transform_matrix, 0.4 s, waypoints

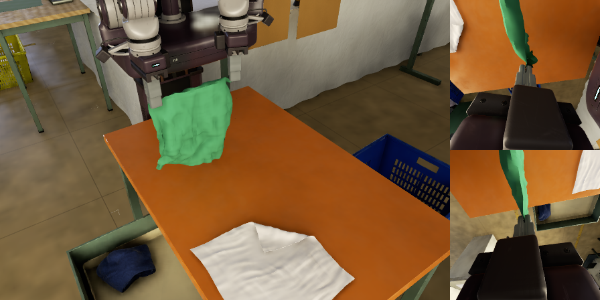R 293 -224 1066, 1 0 -100, 100 -1 1, 2. L 294 0 1068, 0 0 -100, -93 37 0, 1. Base. Camera 992 -461 1481, -67 41 -62, 54 84 -3
right matrix: 0.006 1.000 0.009 0.293 1.000 -0.006 -0.002 -0.224 -0.002 0.009 -1.000 1.066; gripper: 0.002
left matrix: -0.370 -0.929 -0.001 0.294 -0.929 0.370 -0.002 0.000 0.002 0.000 -1.000 1.068; gripper: 0.001
base: 0.000 0.000 0.000

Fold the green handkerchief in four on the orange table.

right matrix: 0.007 1.000 0.012 0.336 1.000 -0.007 -0.003 -0.217 -0.003 0.012 -1.000 0.992; gripper: 0.003
left matrix: -0.366 -0.930 -0.007 0.349 -0.930 0.366 -0.006 0.005 0.008 0.004 -1.000 1.000; gripper: 0.003
